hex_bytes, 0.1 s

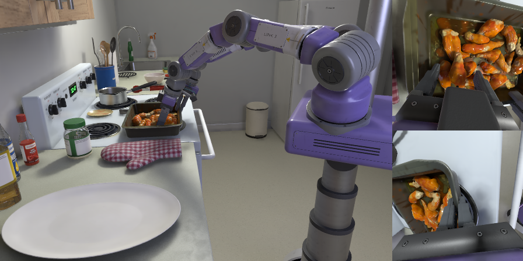R -88 417 1345, -40 91 -3, 91 41 7, 10. L -148 408 1174, -38 91 19, 8 -17 98, 75. Camera 475, -1 37 93, 100 3 0

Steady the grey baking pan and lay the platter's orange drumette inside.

800800800800800800EAF8087FE7E1800800800341
